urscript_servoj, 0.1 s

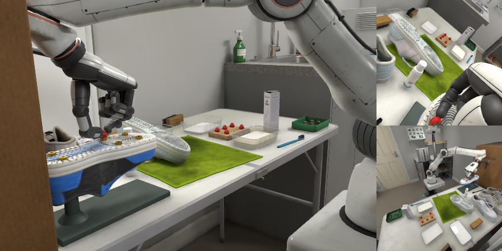R joints -46 34 65 -80 134 78, 546 323 858, 1 -4 -100, 10 -99 4, 2, tips 24 49 155, 26 80 157, 9 64 89, -15 61 80, -32 60 72. Torso joints 282. Base. Camera -112 767 1072, 66 -71 -24, -74 -67 -3
servoj([-0.7982, 0.6020, 1.1282, -1.3991, 2.3449, 1.3643])
rq_move(251)
set_thumb([0.024, 0.049, 0.155])
set_index([0.026, 0.080, 0.157])
set_middle([0.009, 0.064, 0.089])
set_ring([-0.015, 0.061, 0.080])
set_little([-0.032, 0.060, 0.072])
set_torso([0.282])
set_base([0.000, 0.000, 0.0000])

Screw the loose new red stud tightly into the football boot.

servoj([-0.7963, 0.6056, 1.1231, -1.4020, 2.3490, 1.3565])
rq_move(255)
set_thumb([0.024, 0.051, 0.154])
set_index([0.027, 0.078, 0.156])
set_little([-0.031, 0.059, 0.073])
